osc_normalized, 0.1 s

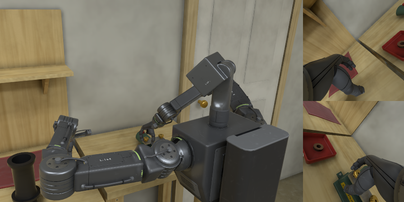R 504 -18 101, 1 0 -100, 96 29 1, 47, tips 13 11 104, 20 67 105, 8 74 105, -8 33 55, -18 33 50. L 487 378 149, 0 -1 -100, -99 11 0, 54, tips 13 -6 105, 20 -73 106, 5 -73 106, -8 -34 56, -18 -33 50. Base. Camera -557 687 777, 78 -53 -35, -55 -83 3

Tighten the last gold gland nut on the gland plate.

[0.020, -0.053, 0.001, 0.000, 0.000, 0.000, -0.10, 0.000, 0.000, 0.000, 0.000, 0.000, 0.000, 0.000, 0.000, 0.000, 0.000, 0.000, 0.000, 0.000, 0.000, 0.000, 0.003, 0.001, -0.002, 0.000, 0.000, 0.000, -0.34, 0.000, 0.000, 0.000, 0.000, 0.000, 0.000, 0.000, 0.000, 0.000, 0.000, 0.000, 0.000, 0.000, 0.000, 0.000, 0.000, 0.000, 0.000]
